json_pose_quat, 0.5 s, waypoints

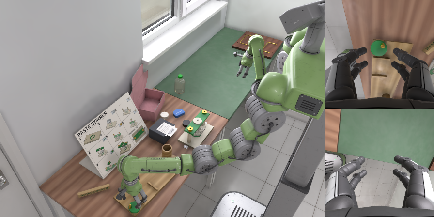R 386 -499 270, 24 -24 -94, 27 -91 30, 66, tips 19 -41 147, 18 41 147, -18 41 147, -18 -41 146. L 468 517 103, 0 0 -100, 100 -4 0, 60, tips 18 38 147, 18 -37 146, -18 -38 146, -18 38 146. Base. Camera -28 1017 1275, 41 -62 -67, -83 -56 0
{"right": {"position": [0.386, -0.499, 0.270], "rotation": [0.140, 0.973, 0.154, 0.103], "gripper": 0.066, "thumb": [0.019, -0.041, 0.147], "index": [0.018, 0.041, 0.147], "middle": [-0.018, 0.041, 0.147], "ring": [-0.018, -0.041, 0.146]}, "left": {"position": [0.468, 0.517, 0.103], "rotation": [0.000, -0.721, -0.693, -0.002], "gripper": 0.060, "thumb": [0.018, 0.038, 0.147], "index": [0.018, -0.037, 0.146], "middle": [-0.018, -0.038, 0.146], "ring": [-0.018, 0.038, 0.146]}, "base": [0.000, 0.000, 0.000]}

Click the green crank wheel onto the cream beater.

{"right": {"thumb": [0.019, -0.041, 0.146], "middle": [-0.018, 0.042, 0.147]}, "left": {"position": [0.466, 0.515, 0.085], "rotation": [0.001, -0.740, -0.673, 0.001], "index": [0.018, -0.038, 0.146]}}
